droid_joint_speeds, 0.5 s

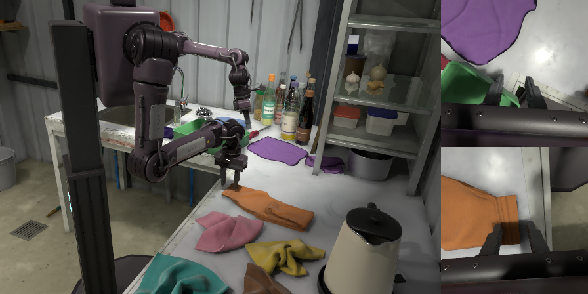R joints -11 9 -25 108 35 -95 136, 364 -150 30, 0 -1 -100, -58 82 -1, 40. L joints 74 26 -85 82 -72 -20 111, 562 59 160, 23 -13 -96, -50 -87 0, 34. Torso joints 809. Camera -192 -1083 676, 44 80 -42, 89 -46 5

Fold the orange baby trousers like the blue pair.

[-0.02, -0.06, 0.04, -0.09, -0.01, 0.09, -0.05, 0.64, 0.00, 0.00, 0.00, -0.01, 0.00, 0.00, 0.00, 0.69, 0.000]
